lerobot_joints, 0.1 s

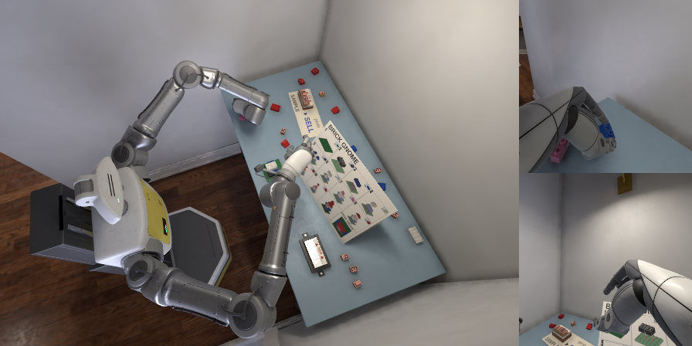R joints 101 60 -75 97 -128 24 -85, 708 24 1113, 33 75 -57, 82 6 56, 27, tips 14 21 135, 16 81 136, 7 47 80, -11 44 71. L joints 103 57 -126 80 -100 97 19, 631 498 822, 41 61 -68, 83 -56 0, 15, tips 15 -28 134, 16 -70 135, 7 -48 69, -11 -46 61. Torso joints 526. Base. Camera 463 -411 1959, 9 40 -91, 95 -32 -5
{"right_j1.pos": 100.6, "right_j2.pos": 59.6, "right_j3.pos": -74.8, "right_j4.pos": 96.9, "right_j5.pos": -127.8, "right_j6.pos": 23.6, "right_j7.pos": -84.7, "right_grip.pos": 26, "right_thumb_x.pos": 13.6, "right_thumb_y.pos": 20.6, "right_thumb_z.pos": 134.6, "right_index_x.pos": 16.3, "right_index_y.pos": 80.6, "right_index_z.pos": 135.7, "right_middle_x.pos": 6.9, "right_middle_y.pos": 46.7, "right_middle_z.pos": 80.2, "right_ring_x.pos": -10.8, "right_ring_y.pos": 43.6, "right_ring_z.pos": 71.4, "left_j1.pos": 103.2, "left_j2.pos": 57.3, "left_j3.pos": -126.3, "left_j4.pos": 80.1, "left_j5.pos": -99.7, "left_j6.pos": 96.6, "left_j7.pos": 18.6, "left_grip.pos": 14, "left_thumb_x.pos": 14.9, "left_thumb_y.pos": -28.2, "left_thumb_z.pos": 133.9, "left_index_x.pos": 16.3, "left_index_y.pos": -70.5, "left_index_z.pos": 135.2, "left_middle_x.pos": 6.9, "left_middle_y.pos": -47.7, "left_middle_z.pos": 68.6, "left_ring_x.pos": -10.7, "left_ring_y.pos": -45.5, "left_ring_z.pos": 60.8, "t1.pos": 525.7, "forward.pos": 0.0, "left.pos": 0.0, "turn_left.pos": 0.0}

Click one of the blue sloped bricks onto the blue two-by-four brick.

{"right_j1.pos": 100.7, "right_j2.pos": 59.5, "right_j3.pos": -74.8, "right_j4.pos": 96.8, "right_j5.pos": -127.8, "right_j6.pos": 23.7, "right_j7.pos": -84.8, "right_grip.pos": 26, "right_thumb_x.pos": 14.0, "right_thumb_y.pos": 20.5, "right_thumb_z.pos": 134.5, "right_index_x.pos": 16.8, "right_index_y.pos": 80.2, "right_index_z.pos": 135.0, "right_middle_x.pos": 6.2, "right_middle_y.pos": 47.0, "right_middle_z.pos": 80.2, "right_ring_x.pos": -10.8, "right_ring_y.pos": 43.6, "right_ring_z.pos": 71.5, "left_j1.pos": 109.6, "left_j2.pos": 61.6, "left_j3.pos": -128.6, "left_j4.pos": 88.2, "left_j5.pos": -104.1, "left_j6.pos": 93.7, "left_j7.pos": 14.4, "left_grip.pos": 0, "left_thumb_x.pos": 15.9, "left_thumb_y.pos": -44.2, "left_thumb_z.pos": 128.9, "left_index_x.pos": 18.5, "left_index_y.pos": -55.7, "left_index_z.pos": 130.7, "left_middle_x.pos": 6.9, "left_middle_y.pos": -48.3, "left_middle_z.pos": 67.6, "left_ring_x.pos": -10.7, "left_ring_y.pos": -45.6, "left_ring_z.pos": 60.4, "t1.pos": 525.5, "forward.pos": 0.2, "left.pos": 0.0, "turn_left.pos": 0.0}
